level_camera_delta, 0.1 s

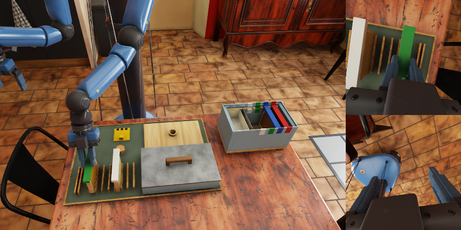R -666 641 802, 0 100 0, -100 0 8, 94. L -280 718 478, 5 91 -42, -99 0 -12, 21. Base. Camera 843, 2 70 71, 100 -2 0

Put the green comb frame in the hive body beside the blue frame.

R500500500 L501461500500500500479 B500500500
